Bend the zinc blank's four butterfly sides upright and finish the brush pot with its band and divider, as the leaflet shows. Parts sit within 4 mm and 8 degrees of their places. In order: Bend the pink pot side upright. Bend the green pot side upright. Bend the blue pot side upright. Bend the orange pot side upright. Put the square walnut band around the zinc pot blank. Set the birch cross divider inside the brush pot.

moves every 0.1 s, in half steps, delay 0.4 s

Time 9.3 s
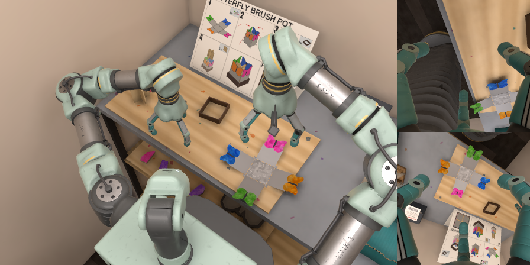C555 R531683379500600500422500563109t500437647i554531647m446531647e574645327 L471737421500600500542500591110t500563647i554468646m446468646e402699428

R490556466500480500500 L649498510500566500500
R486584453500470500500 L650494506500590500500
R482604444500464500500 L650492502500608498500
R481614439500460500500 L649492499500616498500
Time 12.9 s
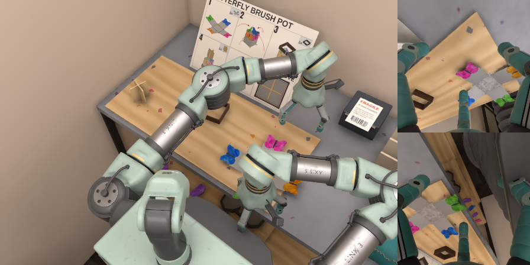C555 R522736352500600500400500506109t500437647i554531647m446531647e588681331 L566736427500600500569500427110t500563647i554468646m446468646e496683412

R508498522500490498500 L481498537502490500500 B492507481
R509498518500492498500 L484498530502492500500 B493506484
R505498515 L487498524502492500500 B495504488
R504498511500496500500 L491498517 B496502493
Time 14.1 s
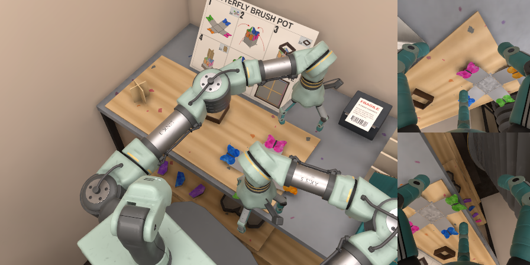C555 R523736352500600500400500506109t500437647i554531647m446531647e582679316 L566736427500600500569500428110t500563647i554468646m446468646e497683410

R500568502 L497568504
R499586504 L497588504
R500594502 L498596502
R498594502 L496594499
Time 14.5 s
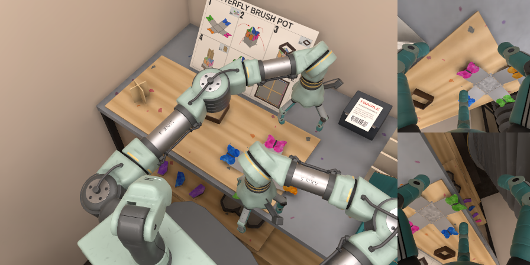C555 R522737352500600500400500506109t500437647i554531647m446531647e582681317 L565737427500600501569500428110t500563647i554468646m446468646e497684410

R498580500 L496578497
R500562502 L495560495
R505538507 L492536488
R510518514 L487518481
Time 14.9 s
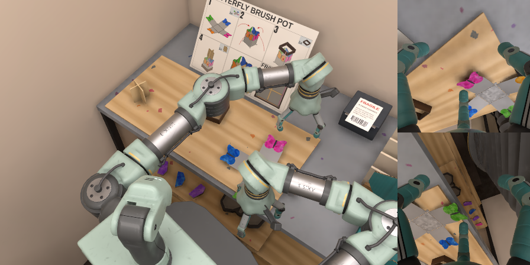C555 R523750353500600500400500506109t500437647i554531647m446531647e583690318 L566750428500600500569500428110t500563647i554468646m446468646e496693412

R515504527 L480504474
R520494534 L478496467
R518486532 L481486470
R514476523m493499500 L486478477m491500500
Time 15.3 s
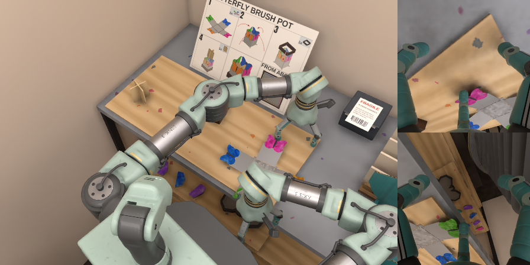C555 R523760354500600500400500506109t500437647i554531647m446531647e583696319 L565760428500600500569500428110t500563647i554468646m446468646e496697413

R510464514m487497500 L491466482m485500500
R506456509m483496499 L493458482m481501499
R506450509m482495499 L492452480m479501499
R508448514m480494498 L488450477m478501498
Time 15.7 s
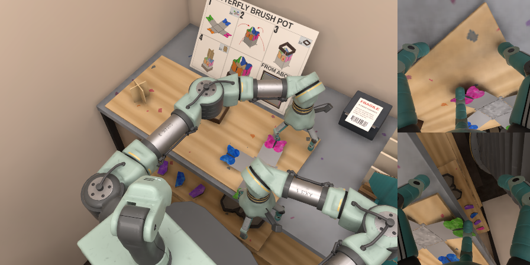C555 R525760358500600499400500504105t500437647i554531647m458537647e583695319 L563759425500600501568501427103t500563647i554468646m459466647e492696417

R511452518m480494498 L485454473m477502497
R514456523m480495498 L482460468m476502497
R517464528m480495498 L478468465m476502497
R519470530m481495498 L478476465m476502496
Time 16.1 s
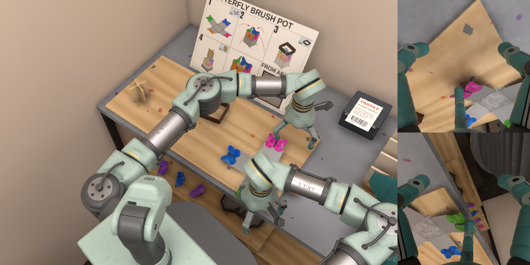C555 R526754359500600499400500504106t500437647i554531647m455537647e582690319 L562753423501600501568501427105t500563647i554468646m457465647e491692417

R514482525m481494497 L483486472m476502496
Rm485496497 L489494484m482502496
Rm491496498 Lm490503498
Rm495497499 L495496495m495504499
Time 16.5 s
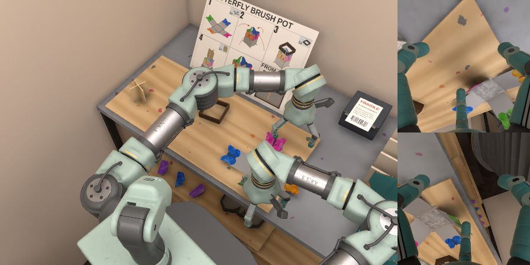C555 R528747362500600500400500505109t500437647i554531647m447533647e582686318 L560747420500600501568501427108t500563647i554468646m449467647e489688418

Rm498498500 Lm500503500
Rm501499500 Lm503503501
R500496498500500500500m503499501 Lm505502501
R504496503m505499501 L496496491m507502502
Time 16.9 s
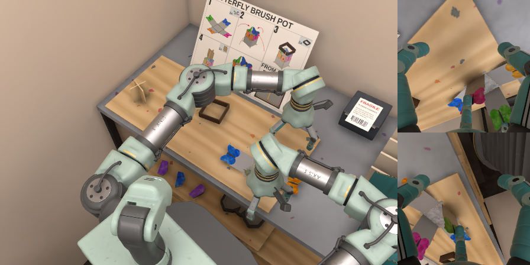C555 R530746365500600500400500505115t500437647i554531647m434527645e582685318 L558746417500600501569500427118t500563647i554468646m431470644e488688419

R510498510500498500500m507502501 L489496482500498500500m510498502
R515496519m509505501 L486496475m510496501
R516494523m506503501 L486496477m507496501
R516498523m504502501 L487500481m503498500e499516504
